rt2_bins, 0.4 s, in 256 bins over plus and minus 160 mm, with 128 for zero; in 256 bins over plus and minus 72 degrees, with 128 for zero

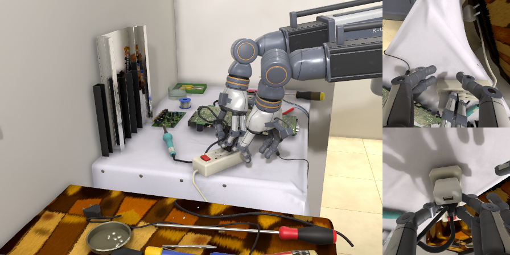R 554 -385 59, 26 3 -96, -5 100 2, 18, tips 0 -17 144, 12 28 148, -12 8 143. L 521 -292 54, -4 -27 -96, 100 2 -5, 38, tips 0 28 145, 12 -27 146, -12 -27 146. Camera 1073 388 489, -44 -81 -38, -87 49 -3

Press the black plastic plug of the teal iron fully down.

0 128 128 124 128 128 128 248 128 129 128 128 126 128 128 125 127 128 128 128 128 128 128 179 128 128 128 128 128 128 128 128 128
